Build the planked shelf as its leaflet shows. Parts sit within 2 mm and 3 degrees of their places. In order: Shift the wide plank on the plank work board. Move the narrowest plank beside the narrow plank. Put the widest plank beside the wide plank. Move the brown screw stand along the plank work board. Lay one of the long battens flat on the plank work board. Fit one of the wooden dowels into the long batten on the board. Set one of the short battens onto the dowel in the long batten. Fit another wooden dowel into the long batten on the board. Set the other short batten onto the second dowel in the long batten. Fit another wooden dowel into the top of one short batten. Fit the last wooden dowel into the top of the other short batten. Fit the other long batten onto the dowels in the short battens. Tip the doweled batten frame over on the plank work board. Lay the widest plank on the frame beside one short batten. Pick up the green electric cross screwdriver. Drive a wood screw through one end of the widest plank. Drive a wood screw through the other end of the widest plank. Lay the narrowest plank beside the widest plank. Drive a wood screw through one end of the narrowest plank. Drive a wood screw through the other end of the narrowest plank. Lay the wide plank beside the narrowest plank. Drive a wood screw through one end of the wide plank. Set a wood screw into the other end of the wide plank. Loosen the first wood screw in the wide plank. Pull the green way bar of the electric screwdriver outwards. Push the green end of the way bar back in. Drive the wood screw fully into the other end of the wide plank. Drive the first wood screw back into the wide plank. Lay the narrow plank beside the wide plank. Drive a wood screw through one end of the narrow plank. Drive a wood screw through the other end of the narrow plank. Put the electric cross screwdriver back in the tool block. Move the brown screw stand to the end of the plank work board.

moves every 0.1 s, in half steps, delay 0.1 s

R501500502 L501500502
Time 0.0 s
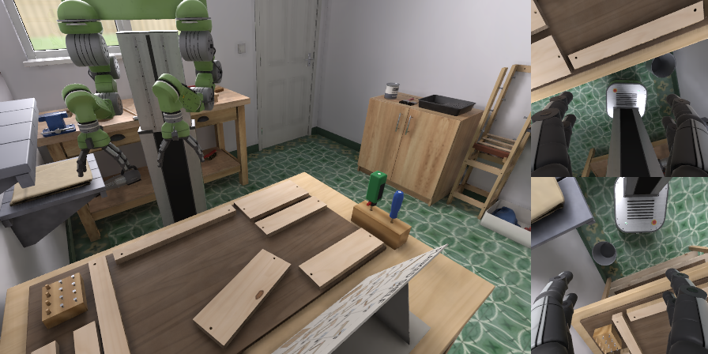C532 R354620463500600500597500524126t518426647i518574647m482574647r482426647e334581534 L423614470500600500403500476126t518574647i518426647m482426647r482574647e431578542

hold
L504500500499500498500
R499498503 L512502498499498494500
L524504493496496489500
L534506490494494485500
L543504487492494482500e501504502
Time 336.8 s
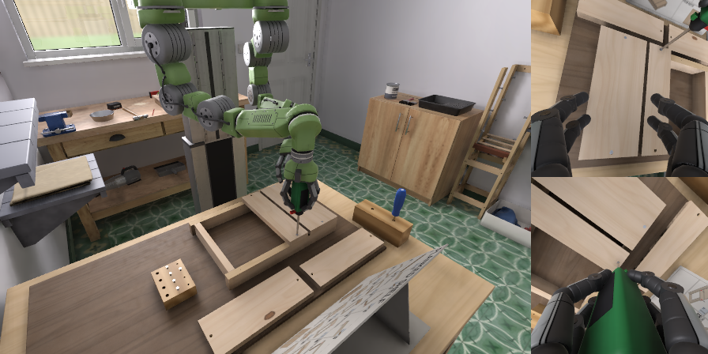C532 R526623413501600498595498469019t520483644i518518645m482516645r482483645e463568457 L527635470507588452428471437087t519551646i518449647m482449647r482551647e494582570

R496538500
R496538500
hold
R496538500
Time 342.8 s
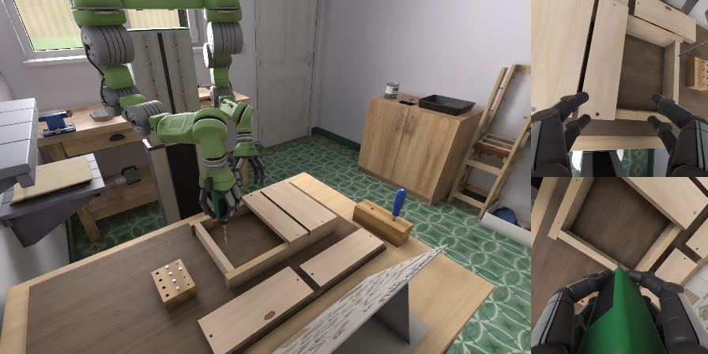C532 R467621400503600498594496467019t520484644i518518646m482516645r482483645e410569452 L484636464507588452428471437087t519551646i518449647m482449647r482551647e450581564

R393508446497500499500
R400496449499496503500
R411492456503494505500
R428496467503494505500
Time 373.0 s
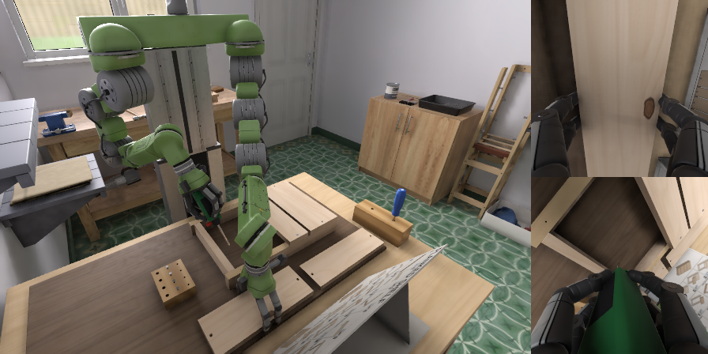C532 R458632414542589479588455486019t520484644i518518646m482516645r482483645e371603467 L496667360500600500558500419102t519559647i518440647m482441647r482559647e489597437

R475456457500524500500e545522502 L487410526500472500500e494518517
R471464461498522501500e540518502 L479412551500456500500e489532534
R473476474499518503500 L472428576500444500500
R484486488 L470446593500438500500
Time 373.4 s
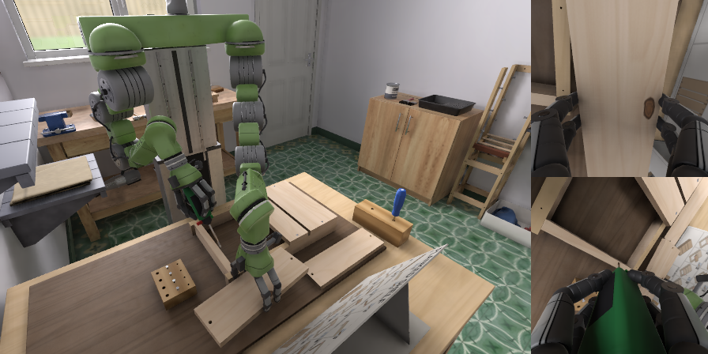C532 R453625406538588473585455473019t520484644i518518646m482516645r482483645e379607468 L493651365500600500572500430102t519559647i518440647m482440647r482559647e488601441

Re509506500 L472462601503436501500e488518576
R499498503500502500500 L474474607503436501500
L476480611503436501500
L477486612503436501500
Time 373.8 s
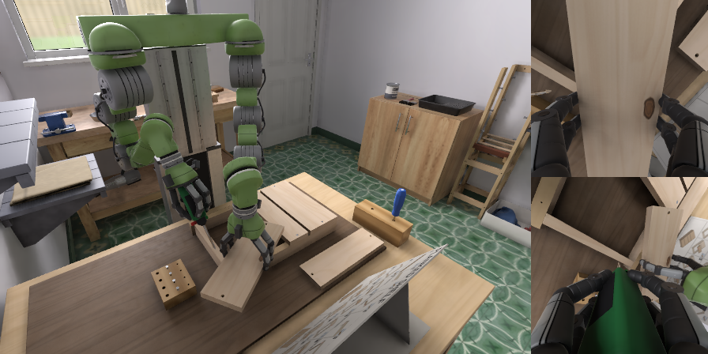C532 R451623404537589472584455469019t520484644i518518646m482516645r482483645e381608468 L488643384501600499595499468102t519559647i518440647m482441647r482559647e485607457

R500496504498500501500 L479492613504434502500
L481498612503434501500
L483504608503436501500
L490512600503440501500
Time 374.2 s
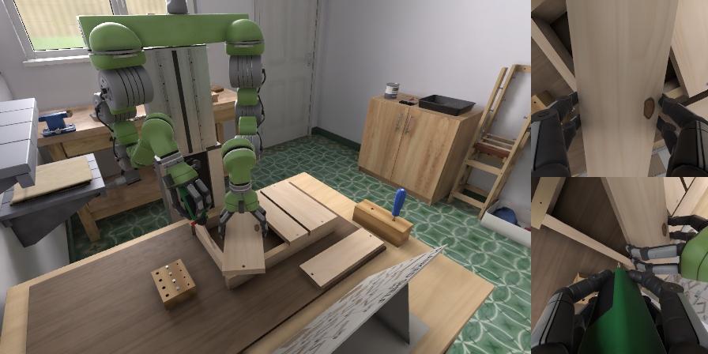C532 R451623404536589471584455469019t520484644i518518646m482516645r482483645e380608468 L484641406500600499599500513102t519559647i518440647m482441647r482559647e484606479

R499498503 L494522586503444501500
L499534563501452502500
R498498501 L499542539501464502500
L502544520503480501500
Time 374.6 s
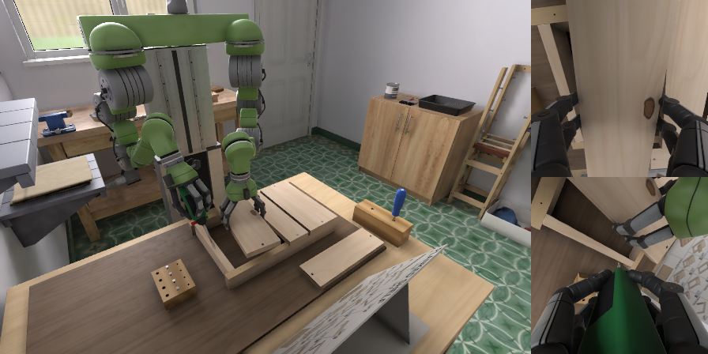C532 R451623405536589471584455469019t520484644i518518646m482516645r482483645e380608468 L482645423500600499587500550102t519559647i518440647m482440647r482559647e484607496

L499538507
L501524502
Le500456516
hold
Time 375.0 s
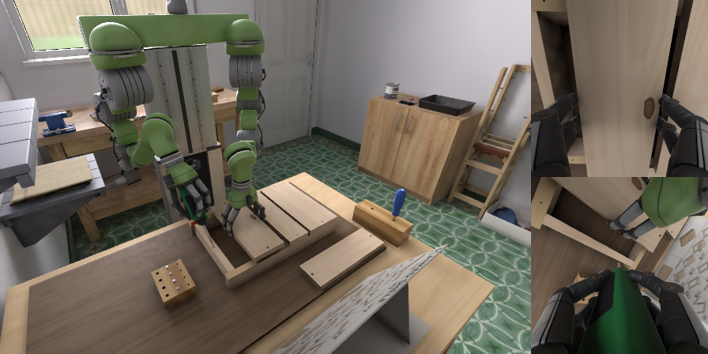C532 R451623404536589471584455469019t520484644i518518646m482516645r482483645e380608468 L482653426500600501582500558102t519559647i518440647m482441647r482559647e484611499

hold
Li500572481m500574481
L498498501
R500496504 Le499452514
Le499452514
Le499452514
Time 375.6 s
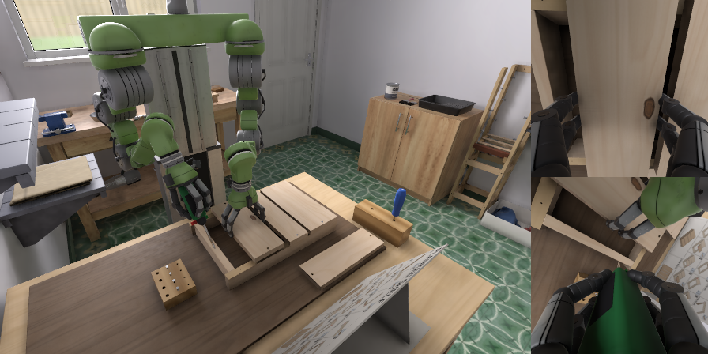C532 R451623405536589471584455469019t520484644i518518646m482516645r482483645e380607468 L482653426500600501582500557102t519559647i518440647m482440647r482559647e484611499

Le499454514
Le499454514
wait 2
L498504501
L498510501498500501500
L500512500
L500510500
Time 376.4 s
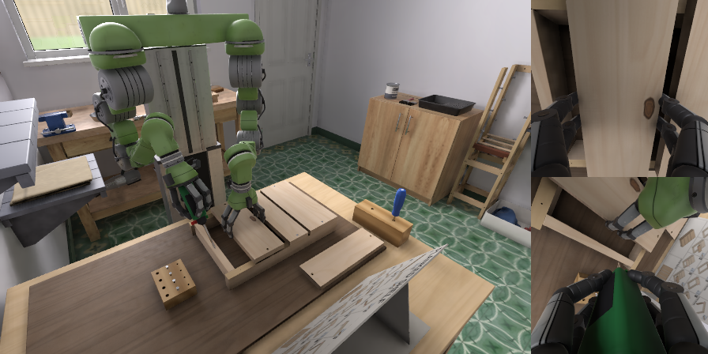C532 R451623405536589471584455469019t520484644i518518646m482516645r482483645e380607468 L482655426500600500582500557102t519559647i518440647m482440647r482559647e484612500

hold
L499502503
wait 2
L500498500500500500500
hold
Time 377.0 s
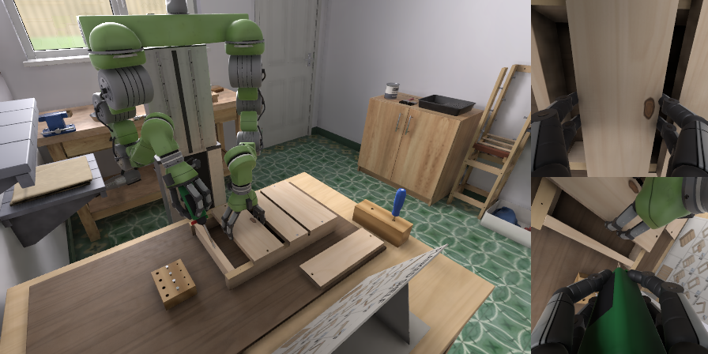C532 R451623405536589471584455469019t520484644i518518646m482516645r482483645e380607468 L482656425500600500582500557102t519559647i518440647m482440647r482559647e484612500

hold
hold
Lm500575480
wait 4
Lt500473500i500539499m500541499r500460498
Lt500499500i500500501m500500501r500500501
Lt500501500i500499500m500499500r500501500
Lt500502500i500499500m500499500r500501500
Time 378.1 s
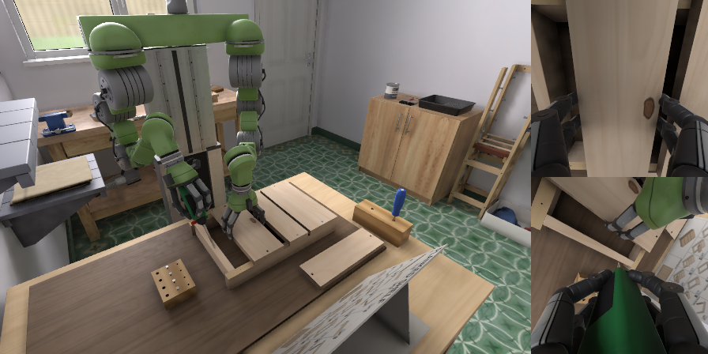C532 R451623405536589471584455469019t520484644i518518646m482516645r482483645e380607468 L482656425500600500582500557105t519559647i518439647m482439647r482560647e484612500

Lt500502500i500499500m500499500r500501500
Lt500502500i500499500m500499500r500502500
Lt500506500i500495500m500495500r500506500
Lt500504500i500495500
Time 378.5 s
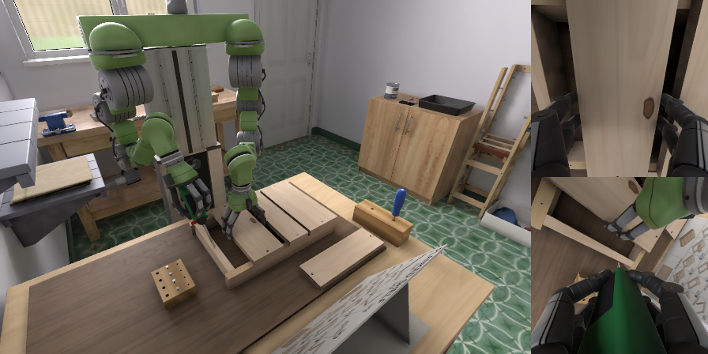C532 R451623405536589471584455469019t520484644i518518646m482516645r482483645e380607468 L482656425500600500582500557111t519563647i518436647m482436647r482563647e484612500

Li500498500m500498500r500502500
Lt500499500i500501500m500502500r500499500
Li500502500m500502500
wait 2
L498500501502500496500
L498498501507500492500
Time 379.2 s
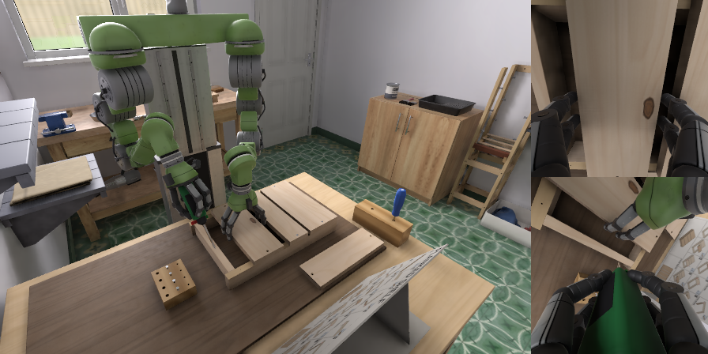C532 R451623405536589471584455469019t520484644i518518646m482516645r482483645e380607468 L482656425500600500582500557116t519566647i518434647m482434647r482566647e484612500

L498494501507500489500
L498492501507500489500
L497492499507500489500
Re500502500 L498492501507500489500e497478486
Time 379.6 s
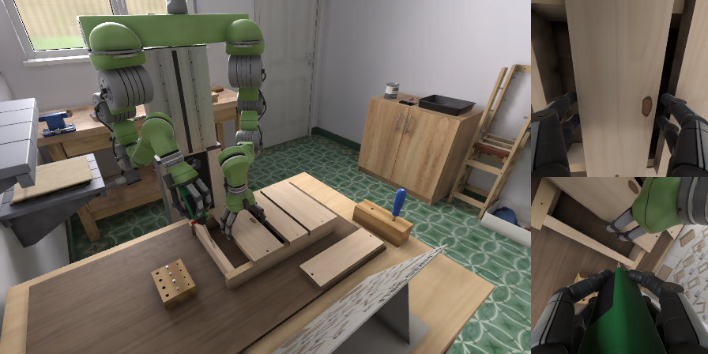C532 R451623405536589471584455469019t520484644i518518646m482516645r482483645e380607468 L482655425507600506582491557116t519566647i518434647m482434647r482566647e484610497

L502494503507500492500
L509496508503498494500
R501498502 L514500513
L517500513
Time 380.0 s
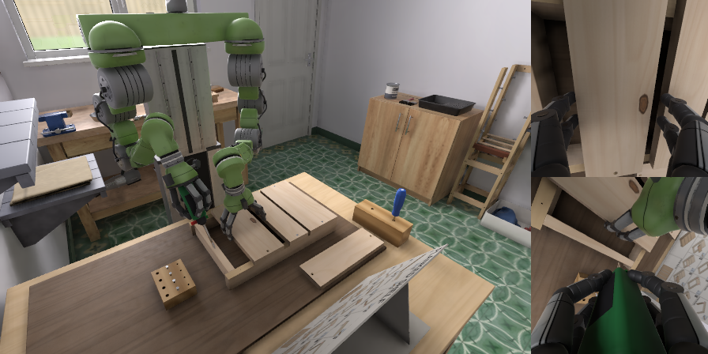C532 R451623405536589471584455469019t520484644i518518646m482516645r482483645e380608467 L483654426513599509580484557117t519566647i518433647m482433646r482566647e483607495

L512500509
Li500502500m500502500
hold
hold
